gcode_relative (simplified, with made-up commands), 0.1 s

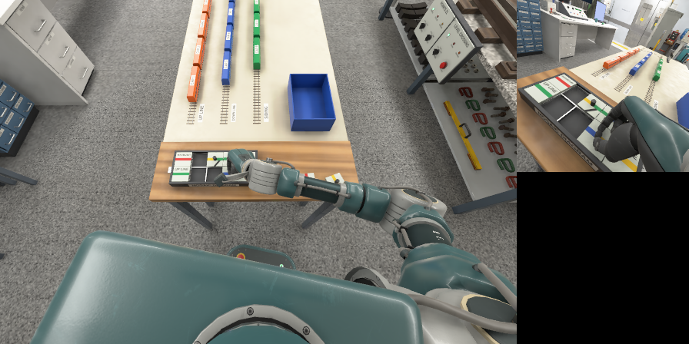R 370 153 48, -9 33 -94, 89 46 7, 3, tips 15 34 124, 16 59 125, 7 44 71, -10 41 63, -21 39 57. Base. Head 11 66. Camera 112 9 676, 40 8 -91, 19 -98 0

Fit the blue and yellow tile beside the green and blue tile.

G91 G1 X0.0 Y0.0 Z0.0 A0.0 B0.0 C0.0 S0.0
